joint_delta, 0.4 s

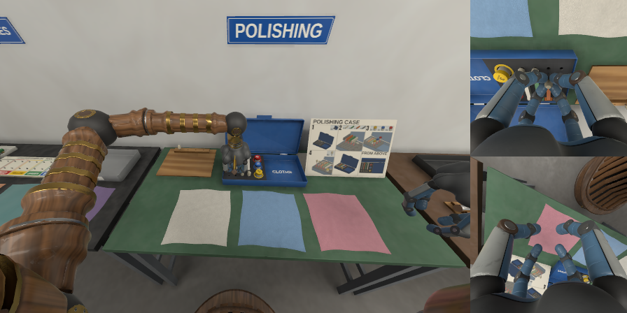R joints 106 91 -67 133 106 -106 -41, 359 -530 1079, 0 0 -100, 34 94 0, 50, tips 0 -35 179, 34 0 179, 0 34 179, -34 0 179. L joints 29 95 -93 111 81 -83 37, 657 20 945, 21 0 -98, -69 71 -15, 12, tips 0 16 178, 16 0 179, 0 -16 179, -15 0 179. Torso joints 241. Base. Camera 119 0 1493, 75 3 -66, 4 -100 0

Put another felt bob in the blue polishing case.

R501500500500500500499501i500500500m500500500r500500500 L500492494500491504501488t500491495i486500492m499513493r513500493 B500500500
